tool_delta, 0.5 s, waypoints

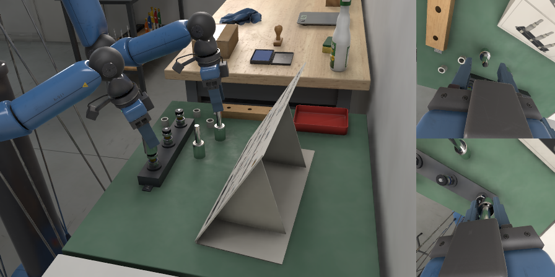R -182 539 858, 27 95 12, 41 0 -91, 33. L -7 544 1042, 15 99 -1, -7 0 -100, 56. Base. Camera 669, -4 54 84, 100 7 0

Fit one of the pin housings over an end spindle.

R502484505501500500467 L500500500 B500500500
